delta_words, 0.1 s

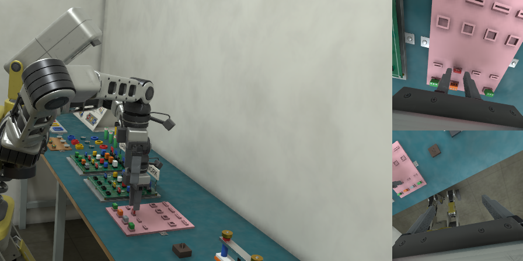R -117 412 1172, 0 100 0, 26 0 -97, 110. L -131 649 1510, 0 100 0, 48 0 -88, 29. Base. Camera 695, 3 24 97, 99 -12 0

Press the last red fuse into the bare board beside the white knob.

R right 0 L down 10 B500500500
